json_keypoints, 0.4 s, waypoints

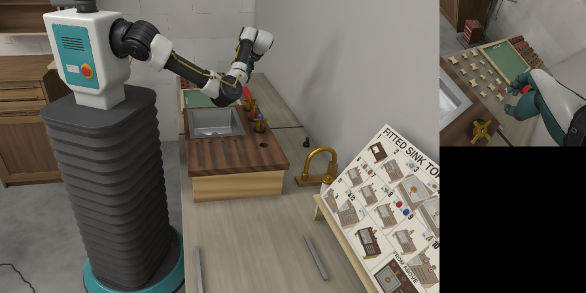R 495 -390 277, 0 1 -100, 67 74 1, 25, tips 15 27 125, 24 67 126, 7 67 125, -10 40 66, -21 39 60. Base. Camera -848 -786 786, 79 30 -54, 36 -93 1
{"arm": {"points": [495.0, -391.1, 397.2, 479.9, -406.9, 277.0, 510.5, -373.3, 277.3], "thumb": [14.9, 26.8, 124.6], "index": [23.9, 67.2, 125.6], "middle": [6.7, 67.2, 125.5], "ring": [-9.9, 40.2, 65.7], "little": [-21.3, 38.7, 59.5]}, "base": [0.0, 0.0, 0.000]}

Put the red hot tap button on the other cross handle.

{"arm": {"points": [492.9, -392.2, 397.4, 478.1, -408.0, 277.1, 509.0, -374.1, 277.6], "thumb": [14.8, 26.6, 124.6], "middle": [6.7, 67.4, 125.5], "ring": [-9.9, 40.4, 65.8], "little": [-21.0, 38.8, 59.1]}, "base": [14.5, 8.2, -0.010]}
